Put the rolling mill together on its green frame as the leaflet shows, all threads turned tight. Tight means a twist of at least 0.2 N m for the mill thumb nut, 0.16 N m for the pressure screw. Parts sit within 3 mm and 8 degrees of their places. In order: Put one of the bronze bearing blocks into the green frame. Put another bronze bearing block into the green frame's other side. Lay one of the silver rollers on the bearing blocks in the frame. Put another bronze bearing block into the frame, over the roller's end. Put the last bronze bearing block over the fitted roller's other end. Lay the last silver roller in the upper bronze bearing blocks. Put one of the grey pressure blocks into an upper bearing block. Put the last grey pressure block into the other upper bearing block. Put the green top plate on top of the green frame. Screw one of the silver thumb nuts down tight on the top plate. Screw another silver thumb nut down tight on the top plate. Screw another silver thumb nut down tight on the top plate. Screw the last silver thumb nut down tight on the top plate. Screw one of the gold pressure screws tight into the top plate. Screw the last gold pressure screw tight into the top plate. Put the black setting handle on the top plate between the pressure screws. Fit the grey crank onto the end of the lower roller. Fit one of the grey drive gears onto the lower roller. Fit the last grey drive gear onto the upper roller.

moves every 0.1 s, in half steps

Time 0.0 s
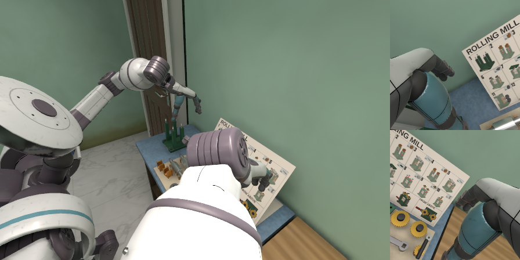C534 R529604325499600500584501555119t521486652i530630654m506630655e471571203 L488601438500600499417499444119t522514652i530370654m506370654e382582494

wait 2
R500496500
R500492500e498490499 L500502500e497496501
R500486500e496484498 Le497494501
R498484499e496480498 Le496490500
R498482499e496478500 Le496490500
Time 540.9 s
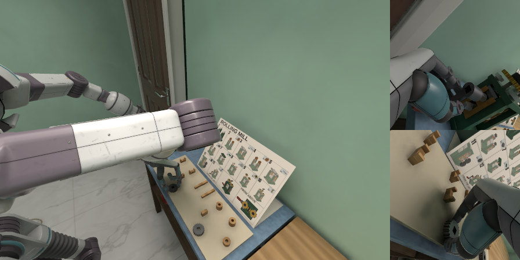C534 R471672388523584450593497538021t521526653i523581654m509554585e498557341 L447658508553516417416500446012t521460653i534428655m509427655e329580489

hold
Rm500500496
R504496502
R504476502
R503450503502500501500m500502499
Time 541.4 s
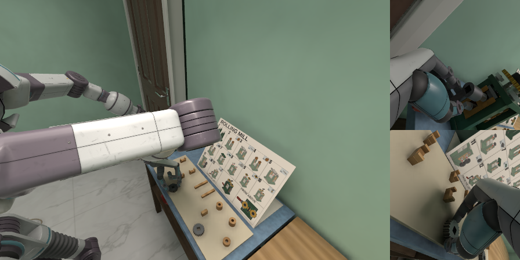C534 R471671388523584450593497538020t521527653i523582654m509554580e499556341 L448659508553516417416500446012t521460653i534428655m509427655e329581489

R505430513512498503500
R508430526521496507500t503522495i503482495m500502499e520446461
R512446536528494510500e521456453
R514464543534492513500t503525494i504479494e523472444
R514484543537492515500t503528493i504476492e525492439
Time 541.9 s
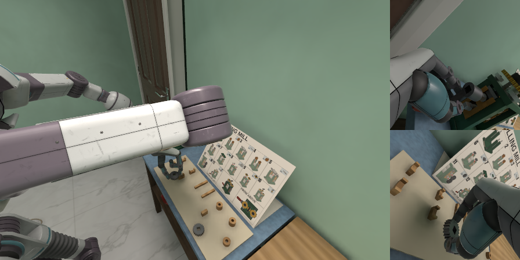C534 R473657396519592467591496541021t522528653i523583654m509556579e503546331 L447658508553516417416500446012t521460653i534428655m509427655e330580489

R514494541539492515500e524502436
R515498540539492515500
R515498540539492515500
R513498539540492513500
R515500540540492513500e516526435
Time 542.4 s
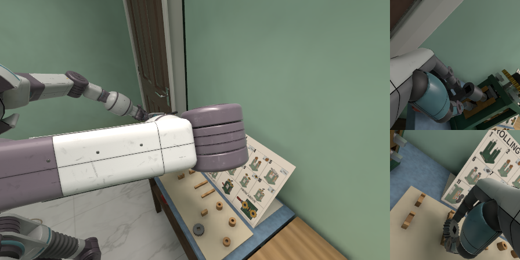C534 R476656408508600499589493545021t522528653i523583654m509556579e509548315 L448659508553516417416500446012t521460653i534428655m509427655e329581489

R515500540540492513500e513528436
R514502541539492515500e512536435
R515502540539492515500e509546436
R515502540539492515500e506550437
R515502540542492514500e503556440
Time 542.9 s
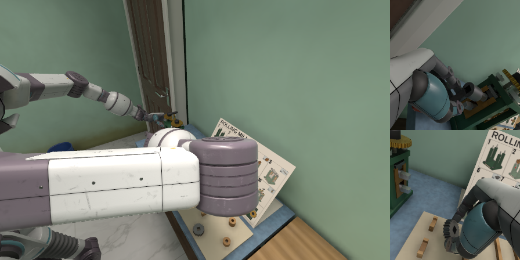C534 R479656420495595530587489548021t522528653i523583654m509556579e511557301 L448659508553516417416500446012t521460653i534428655m509427655e329581489

R514504541542492514500 Lt503474490i497515494
R514506541542492514500
R516506542540492513500
R514506541540492513500e485580454
R514506541541492516500e481586459
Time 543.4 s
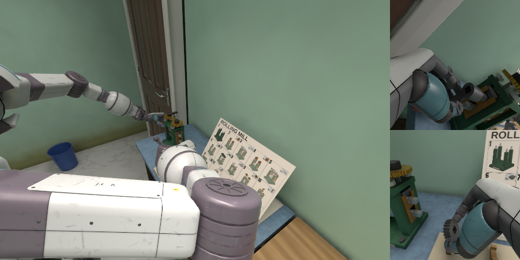C534 R482656432481579558585483550021t521528653i523583654m509556579e510573290 L448659508553516417416500446012t521460653i534428655m509427655e329580489

R515510544541492516500e472600464
R515518546540492513500e466616469
R509522552538492513500e456622485
R500526555532494512500
R490520552521498507500e455596513
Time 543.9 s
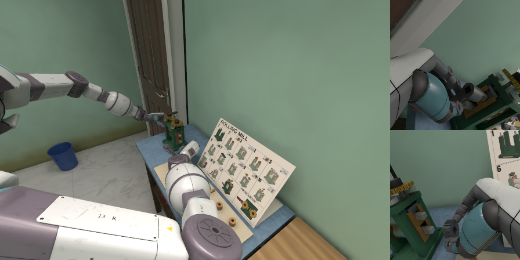C534 R484658445468555577584479550021t521528653i523583654m509556579e502597286 L448659508553516417416500446012t521460653i534428655m509427655e329581489

R482510540e464568517
R485502524e478540510
Re489518504
R497502501502500501500
hold
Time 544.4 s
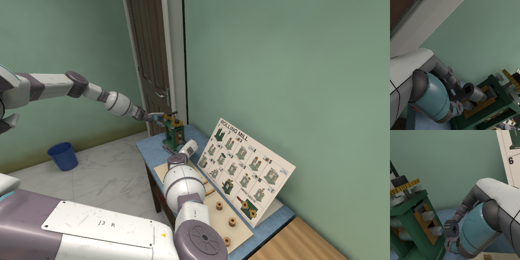C534 R481659451468552579584477549021t521528653i523583654m509556579e497606288 L448658508553516417416500446012t521460653i534428655m509427655e329580489

R500500500
hold
hold
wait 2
R497500503498502504500
R491500509497504507500e500500511
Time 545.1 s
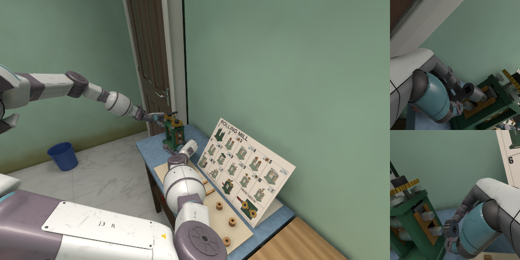C534 R481660451467551579584478549021t521528653i523583654m509556579e497606288 L448659508553516417416500446012t521460653i534428655m509427655e329581489

R487498514497504507500e497506516
R486500516496502505500e494510513
hold
hold
Lt505473491i497514495m499513494
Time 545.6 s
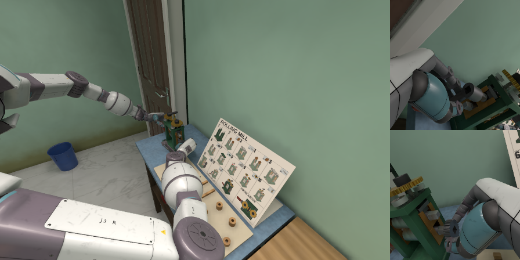C534 R479660454467552579586482548021t521528653i523583654m509556579e496608291 L448658508553516417416500446012t521460653i534428655m509427655e329580489

R500498500
hold
Rt504527493
hold
R499500502
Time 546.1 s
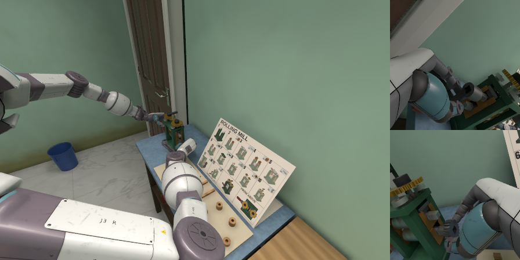C534 R479659454467552579586482548021t521528653i523583654m509556579e496608291 L448659508553516417416500446012t521460653i534428655m508427655e329581489

R498498505502500501500e493514501
R496498509e488520501
R494500508e486522502
R496498509e489514504
R494498508
